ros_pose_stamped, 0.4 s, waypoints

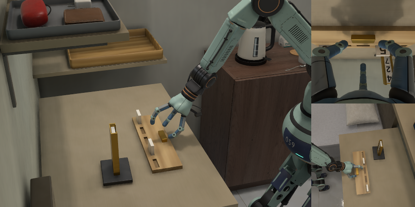R 522 -227 887, 60 -13 -79, 56 77 30, 82, tips 0 -49 146, 43 25 146, -42 24 146. Camera 1110 960 1729, -37 -79 -49, -90 43 -1
pose: {position: {x: 0.5221, y: -0.2265, z: 0.8869}, orientation: {x: 0.334, y: 0.885, z: 0.050, w: 0.322}}
gripper: {position: 0.0819}
thumb: {thumb_x: 0.0000, thumb_y: -0.0490, thumb_z: 0.1465}
index: {index_x: 0.0426, index_y: 0.0247, index_z: 0.1465}
middle: {middle_x: -0.0420, middle_y: 0.0243, middle_z: 0.1463}

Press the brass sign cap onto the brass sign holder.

pose: {position: {x: 0.5399, y: -0.2295, z: 0.8663}, orientation: {x: 0.336, y: 0.885, z: 0.054, w: 0.318}}
thumb: {thumb_x: 0.0000, thumb_y: -0.0491, thumb_z: 0.1464}
index: {index_x: 0.0427, index_y: 0.0247, index_z: 0.1464}
middle: {middle_x: -0.0419, middle_y: 0.0243, middle_z: 0.1464}
